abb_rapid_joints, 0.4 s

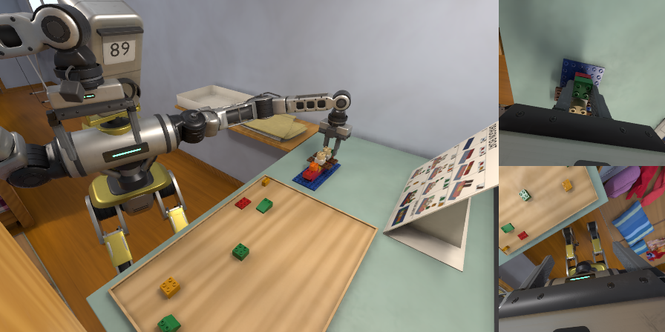R joints 158 20 -106 95 -27 98 -110, 271 -44 319, 0 0 -100, 0 -100 0, 110. L joints 64 93 -51 57 84 -102 -112, 270 704 69, 0 0 -100, 97 25 0, 30. Torso joints 216. Base. Camera 793 -50 563, -69 47 -56, 56 83 1
T_ROB_R: MoveAbsJ [157.6,20.2,-105.5,94.7,-27.2,97.6,-110.3], vmax, fine, tool0;
T_ROB_R: g_MoveTo 110.0;
T_ROB_L: MoveAbsJ [63.7,93.1,-50.6,56.6,83.9,-101.8,-112.0], vmax, fine, tool0;
T_ROB_L: g_MoveTo 30.4;
Set_torso [215.9];
Set_base [0.0,0.0,0.0];

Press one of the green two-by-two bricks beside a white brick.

T_ROB_R: MoveAbsJ [157.5,19.8,-105.5,94.5,-27.2,97.7,-110.3], vmax, fine, tool0;
T_ROB_L: MoveAbsJ [62.0,93.7,-53.1,57.0,86.6,-98.6,-111.8], vmax, fine, tool0;
T_ROB_L: g_MoveTo 0.3;
Set_base [-0.2,0.0,0.0];
